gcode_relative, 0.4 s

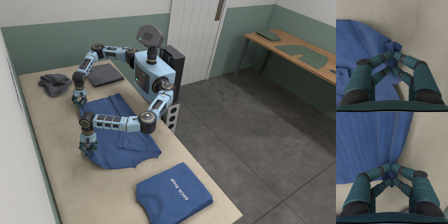R 483 -238 43, 12 0 -99, 99 2 12, 0, tips 19 -9 129, 19 6 128, -19 8 129, -19 -7 128. L 569 237 88, 7 0 -100, 93 -37 6, 0, tips 19 9 128, 19 -6 127, -19 -8 128, -19 8 128. Base. Camera 769 1155 1148, -48 -60 -64, -84 54 12

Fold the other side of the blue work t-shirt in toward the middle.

T1 G91 G1 X-14.1 Y-0.4 Z10.0 A0.1 B-4.6 C0.0 S0.0
T2 G91 G1 X-36.6 Y-0.4 Z30.8 A-1.0 B-3.1 C6.2 S0.0
